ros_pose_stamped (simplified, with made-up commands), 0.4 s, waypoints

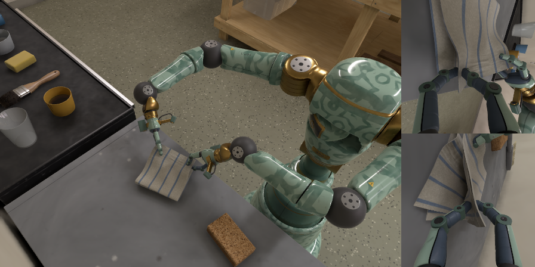R 453 -323 969, 39 75 -53, 29 45 85, 1, tips 0 -1 96, 0 11 98. L 420 -245 962, 42 -67 -61, 22 -58 79, 0, tips 0 -4 95, 0 -14 96. Camera 738 66 1651, -47 -41 -78, -69 72 4
right_pose: {position: {x: 0.4533, y: -0.3228, z: 0.9693}, orientation: {x: 0.229, y: 0.844, z: 0.474, w: 0.100}}
right_gripper: {position: 0.0008}
right_thumb: {thumb_x: 0.0000, thumb_y: -0.0010, thumb_z: 0.0960}
right_index: {index_x: 0.0000, index_y: 0.0107, index_z: 0.0976}
left_pose: {position: {x: 0.4201, y: -0.2450, z: 0.9617}, orientation: {x: 0.876, y: 0.195, z: 0.150, w: 0.416}}
left_gripper: {position: 0.0000}
left_thumb: {thumb_x: 0.0000, thumb_y: -0.0036, thumb_z: 0.0948}
left_index: {index_x: 0.0000, index_y: -0.0140, index_z: 0.0959}

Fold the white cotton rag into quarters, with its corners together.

right_pose: {position: {x: 0.4521, y: -0.3237, z: 0.9705}, orientation: {x: 0.225, y: 0.846, z: 0.474, w: 0.098}}
right_gripper: {position: 0.0000}
right_thumb: {thumb_x: 0.0000, thumb_y: 0.0139, thumb_z: 0.0863}
right_index: {index_x: 0.0000, index_y: -0.0174, index_z: 0.0809}
left_pose: {position: {x: 0.4186, y: -0.2451, z: 0.9627}, orientation: {x: 0.875, y: 0.200, z: 0.152, w: 0.414}}
left_thumb: {thumb_x: 0.0000, thumb_y: -0.0166, thumb_z: 0.0858}
left_index: {index_x: 0.0000, index_y: 0.0080, index_z: 0.0848}
